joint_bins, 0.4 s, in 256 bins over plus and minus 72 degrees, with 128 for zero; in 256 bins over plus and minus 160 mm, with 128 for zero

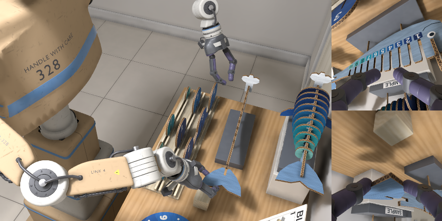R joints 62 15 -66 66 -47 -21 -24, 564 -35 125, 44 50 -75, -75 66 0, 37, tips 0 -26 146, 0 27 146. L joints 81 58 -77 106 -63 -14 16, 494 296 217, 49 -26 -83, 45 89 -2, 15, tips 0 16 146, 0 -15 147. Torso joints 566. Base. Camera 678 -601 1007, -28 63 -73, 91 41 0

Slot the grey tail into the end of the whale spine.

128 126 127 125 129 129 126 44 128 128 128 128 128 128 128 128 128 128 128 128 128 30 128 128 128 128 128 128 128 128 128 128
